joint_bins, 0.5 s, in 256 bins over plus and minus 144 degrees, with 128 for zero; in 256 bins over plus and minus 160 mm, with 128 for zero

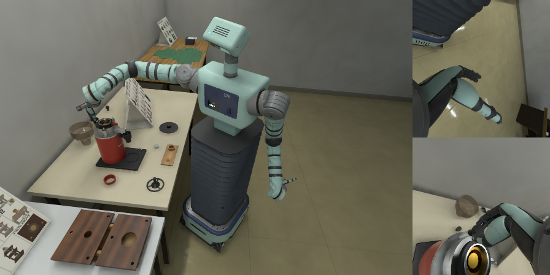R joints 56 83 -49 93 112 -139 173, 461 -525 994, 0 0 -100, -20 -98 0, 18, tips 10 24 104, 17 55 105, 3 55 105. L joints -27 -1 22 82 30 -135 -22, -130 396 653, -89 44 7, 31 49 82, 81, tips 13 10 103, 18 -89 104, 3 -90 105. Torso joints 255. Base. Camera 894 465 1633, -65 -44 -62, -59 81 5

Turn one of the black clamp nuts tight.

128 128 128 128 128 128 128 89 126 112 131 127 140 131 127 137 130 128 128 128 128 128 128 128 255 128 128 128 128 128 128 128 128 128 128 128 128 128
